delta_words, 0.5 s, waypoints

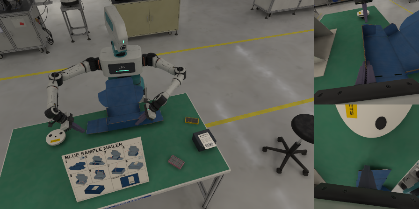R -547 1137 837, 46 88 10, -22 0 98, 0. L -159 1111 885, -68 72 -15, -21 0 98, 3. Base. Camera 1182, -1 72 69, 100 1 0

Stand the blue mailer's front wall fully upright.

R right 37 up 1 away 8 tipaway 0 L right 1 down 12 near 1 tipaway 0 close 3 B500500500
